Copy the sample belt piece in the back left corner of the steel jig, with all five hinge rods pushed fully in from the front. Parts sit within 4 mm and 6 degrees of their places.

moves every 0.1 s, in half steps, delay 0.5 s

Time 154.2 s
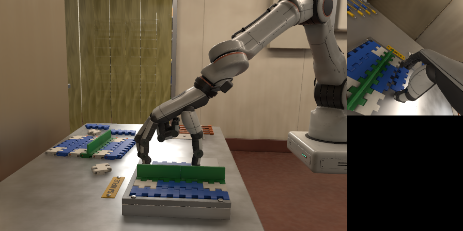C511 R495565451497600500400497505104t521504677i534629678m509629678r486560584l469559576e604462516

R484498503
R493498502
R501498503
R511496504
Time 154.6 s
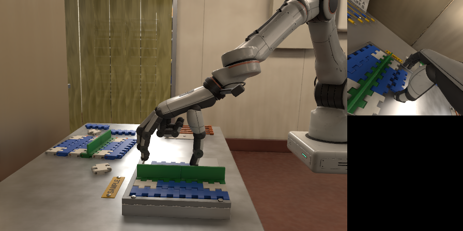C511 R493563450484599500401484504104t521504677i534629678m509629678r486557593l469556583e606460516

R524496509500500500500
R544496526499500496500l500500501
R558494546499500491500r500500501
R565496555500500489500
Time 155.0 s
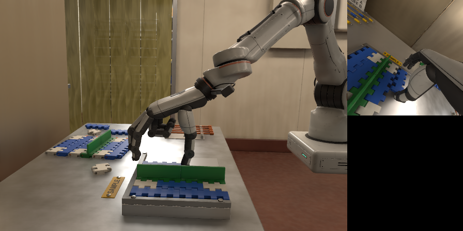C511 R489563451485599500401485504104t521503677i534629678m509629678r486557593l470555584e604462515

R560502551500500487500
R544510531500502483500
R523512506499502478500
R504508489500500481500
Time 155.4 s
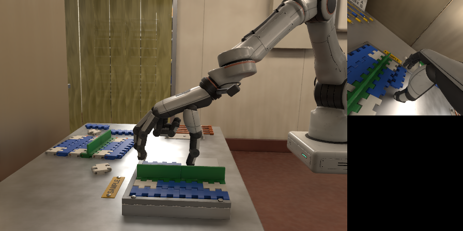C511 R494563453486599500401486504104t521504677i534629678m509629678r486557593l470555584e607459517

R495500479
R496496477500500494500
R497494478
R495496485
